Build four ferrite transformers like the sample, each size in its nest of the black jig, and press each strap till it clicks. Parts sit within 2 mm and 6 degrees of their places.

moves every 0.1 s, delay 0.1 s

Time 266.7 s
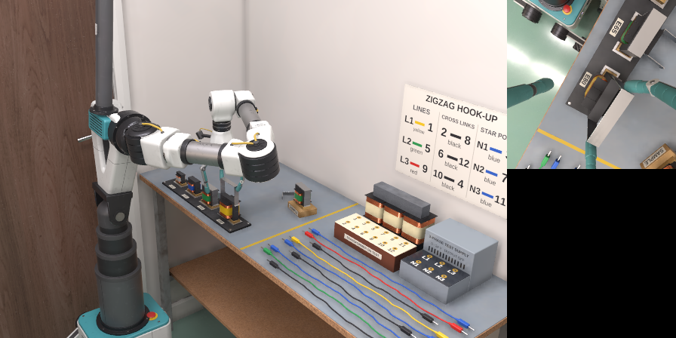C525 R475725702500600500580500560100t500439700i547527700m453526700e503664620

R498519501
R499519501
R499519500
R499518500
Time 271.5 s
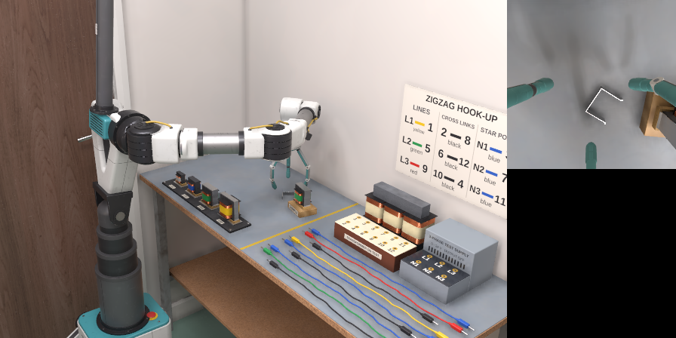C525 R534749755500600500497500400108t500439700i552530700m447530700e515672668

hold
hold
R498499500
hold
R498503500t500505500i496498500m505498500
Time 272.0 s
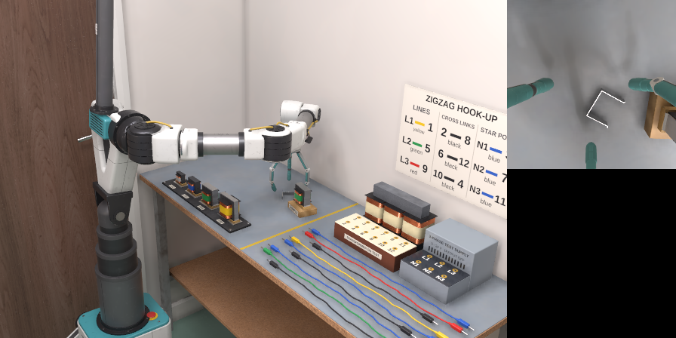C525 R534751756500600500495500400108t500439700i552530700m447530700e515672668

R497509500t500511500i491495500m509495500e500502499
R497515499500499500500t500512500i490494500m510495500
R497517500t500512500i490494500m510494500
R498514500t500511500i490494500m510494500
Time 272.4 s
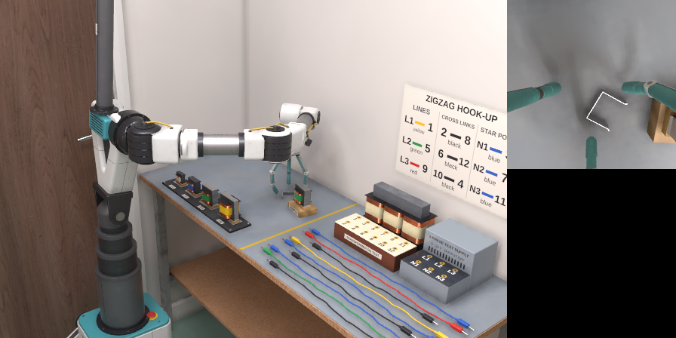C525 R533754755500600500495500400086t500451700i543524700m457525700e515673668

R498509500t500504499i495497499m505497499
Rt500501500i499500500m501500500
Rt500501500i498499500m502499500
Rt500506500i494497500m506497500
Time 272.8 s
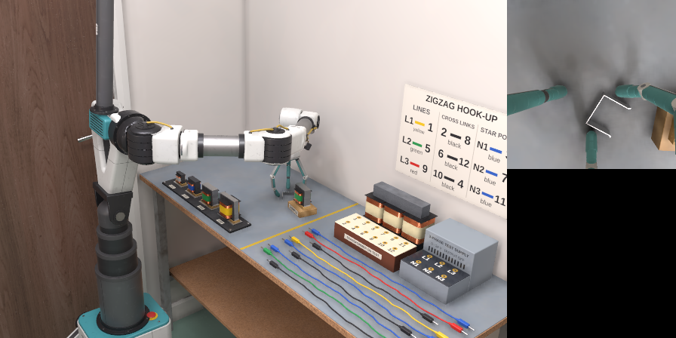C525 R533757755500600500496500400070t500458699i536521700m464521700e515674668

Rt500502500i498499500m502499500
Ri497498500m503498500
Ri498499500
R499498500
Ri498499500m502499500
Ri498499500m502499500
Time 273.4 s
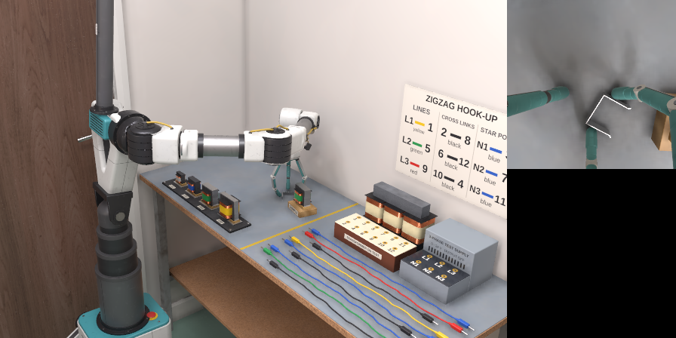C525 R533757755500600500496500400060t500461699i530517700m470517699e515674668

Ri498499500m502499500
Ri498499500m502499500
Ri498499500m502499500
Ri498499500m502499500
Ri498499500m502499500
hold
Ri498499500
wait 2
Ri498500500
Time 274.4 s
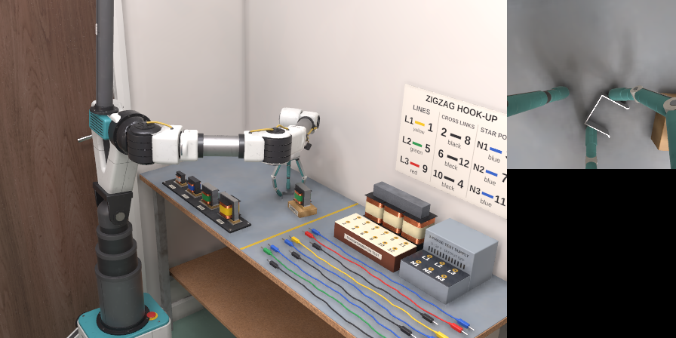C525 R533757755500600500496500400057t500461699i528516700m472516700e515674668

R498498500
R497493501500501500500
R493487502500503500500
R482483505500507500500
R469484507500511499500
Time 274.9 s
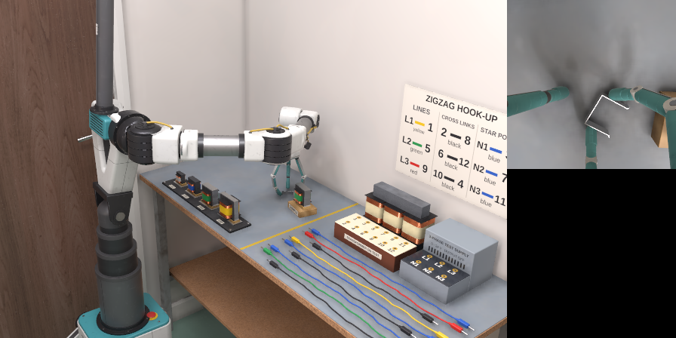C525 R533756755500600500495500400057t500461699i528516700m471516700e515674668

R457487510499514499500
R450490512499516500500
R445493514500518500500
R442495515500519501500
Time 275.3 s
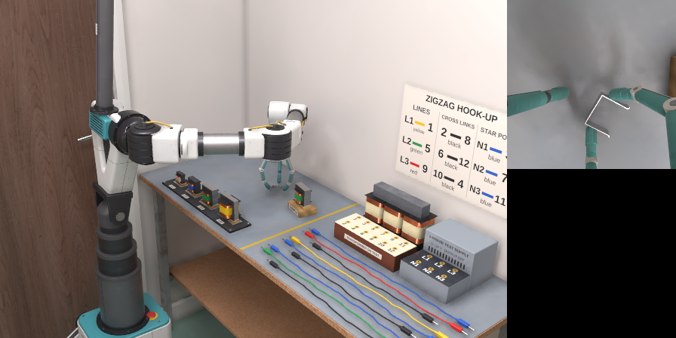C525 R521752758501600500481500402057t500461699i528516700m471516700e515671670

R438497515500520500500
R436498516500520500500
R434499516500521500500
R434499517500521501500e496499529
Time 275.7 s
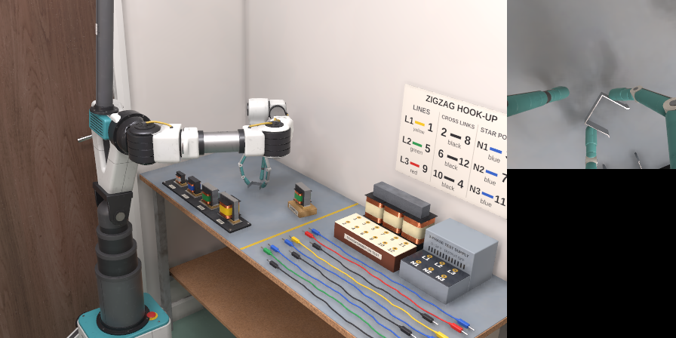C525 R502751764501600500460501409057t500461699i528516700m471516700e514671676

R435499516500521501500
R437500516500521501500
R440501515500520500500
R443502515500519500500
